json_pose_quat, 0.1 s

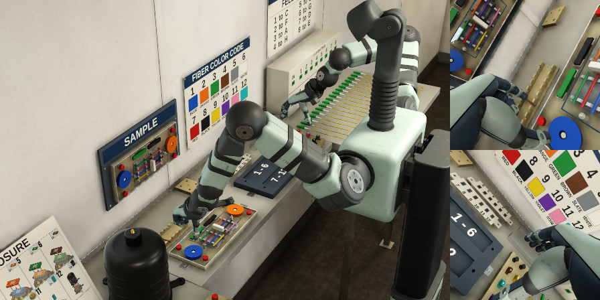R 428 -290 178, 0 1 -100, 100 0 0, 81, tips 13 -10 103, 18 89 104, 3 90 105, -11 90 102. L 481 286 84, 4 -2 -100, -95 31 -5, 38, tips 12 -5 104, 13 -74 106, 6 -36 62, -8 -34 55. Base. Camera -364 1410 1194, 46 -72 -52, -85 -52 -2
{"right": {"position": [0.428, -0.290, 0.178], "rotation": [0.002, -0.707, -0.708, -0.002], "gripper": 0.081, "thumb": [0.013, -0.010, 0.103], "index": [0.018, 0.089, 0.104], "middle": [0.003, 0.090, 0.105], "ring": [-0.011, 0.090, 0.102]}, "left": {"position": [0.481, 0.286, 0.084], "rotation": [0.013, -0.586, 0.810, -0.020], "gripper": 0.038, "thumb": [0.012, -0.005, 0.104], "index": [0.013, -0.074, 0.106], "middle": [0.006, -0.036, 0.062], "ring": [-0.008, -0.034, 0.055]}, "base": [0.000, 0.000, 0.000]}

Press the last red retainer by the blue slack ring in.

{"left": {"position": [0.466, 0.276, 0.091], "rotation": [0.010, -0.572, 0.820, -0.016], "gripper": 0.037, "thumb": [0.013, -0.006, 0.104], "index": [0.012, -0.073, 0.106], "middle": [0.006, -0.036, 0.061], "ring": [-0.008, -0.034, 0.056]}}
